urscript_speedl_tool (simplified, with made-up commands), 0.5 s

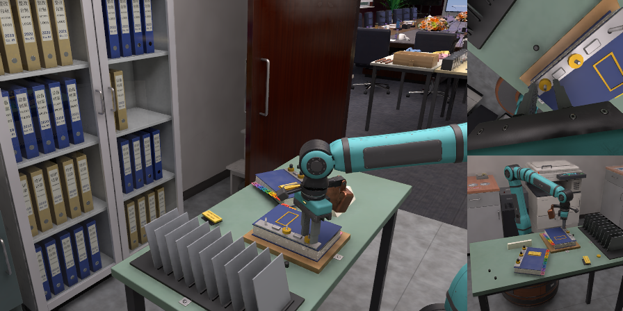R 208 617 938, 0 100 0, -40 0 92, 32. Base. Camera 695, 0 38 93, 100 0 0

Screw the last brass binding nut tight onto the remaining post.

speedl(in_tool([0.045, 0.042, -0.058, 0.00, 0.00, -0.42]), a=5)
rq_move(174)
set_base([0.000, 0.000, 0.000])
